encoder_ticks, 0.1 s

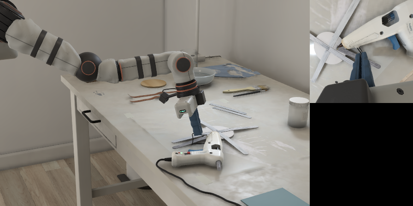R joints 52 18 44 3 -83 27, 564 -411 47, 19 -19 -96, -64 -77 2, 3. Torso joints 712. Camera -146 -1646 631, 40 86 -33, 91 -42 0
2634,2257,2548,2083,1099,2350,3,712

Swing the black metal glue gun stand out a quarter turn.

2642,2250,2539,2075,1099,2453,0,712
